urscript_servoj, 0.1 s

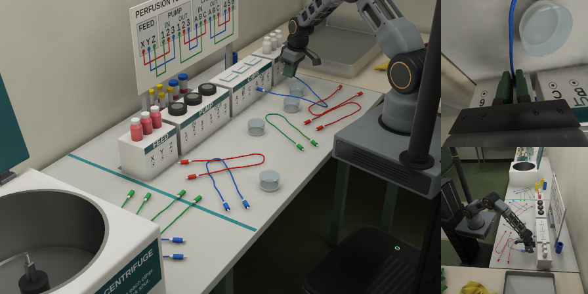R joints 16 48 86 8 36 -33, 599 -140 59, 19 3 -98, -18 98 0, 10. Torso joints 464. Base. Camera -543 1386 903, 60 -60 -53, -72 -70 -2
servoj([0.2831, 0.8392, 1.4987, 0.1465, 0.6337, -0.5743])
rq_move(227)
set_torso([0.464])
set_base([0.000, 0.000, 0.0000])

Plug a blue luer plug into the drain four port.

servoj([0.2786, 0.8570, 1.4792, 0.1459, 0.6335, -0.5682])
rq_move(255)
set_base([0.000, 0.000, 0.0002])
